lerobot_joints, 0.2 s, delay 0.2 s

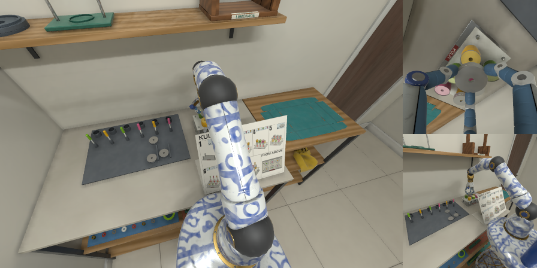R joints -6 44 -13 72 4 61 -14, 643 -41 167, 6 -10 -99, 99 16 4, 48, tips 0 -29 146, 28 17 146, -29 17 146. Torso joints 594. Base. Head -14 50. Camera 15 133 764, 62 -15 -77, -23 -97 0
{"j1.pos": -6.2, "j2.pos": 44.3, "j3.pos": -13.3, "j4.pos": 71.6, "j5.pos": 4.0, "j6.pos": 60.9, "j7.pos": -14.2, "grip.pos": 34, "thumb_x.pos": 0.0, "thumb_y.pos": -29.0, "thumb_z.pos": 146.3, "index_x.pos": 28.2, "index_y.pos": 17.2, "index_z.pos": 146.4, "middle_x.pos": -28.9, "middle_y.pos": 17.2, "middle_z.pos": 146.2, "t1.pos": 594.1, "forward.pos": 0.0, "left.pos": 0.0, "turn_left.pos": 0.0, "pan.pos": -13.6, "tilt.pos": 50.3}

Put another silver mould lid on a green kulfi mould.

{"j1.pos": -2.6, "j2.pos": 43.2, "j3.pos": -16.1, "j4.pos": 69.6, "j5.pos": 4.5, "j6.pos": 63.0, "j7.pos": -10.9, "grip.pos": 23, "thumb_x.pos": 0.0, "thumb_y.pos": -20.4, "thumb_z.pos": 143.3, "index_x.pos": 17.5, "index_y.pos": 10.3, "index_z.pos": 142.8, "middle_x.pos": -18.1, "middle_y.pos": 10.5, "middle_z.pos": 142.8, "t1.pos": 594.1, "forward.pos": 0.0, "left.pos": 0.0, "turn_left.pos": 0.0, "pan.pos": -13.6, "tilt.pos": 50.3}
